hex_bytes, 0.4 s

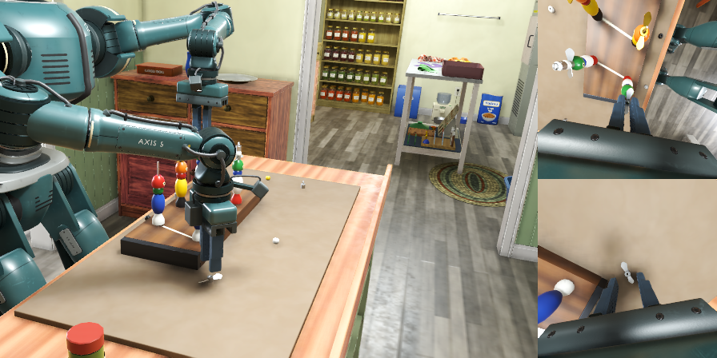R -77 452 838, 0 100 0, 46 0 -89, 33. L -140 317 1204, 0 100 -1, -96 0 29, 10. Base. Camera 508, 2 33 94, 100 -6 0

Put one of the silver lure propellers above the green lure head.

800801853800800800B2B800802877800800800FF3800800800
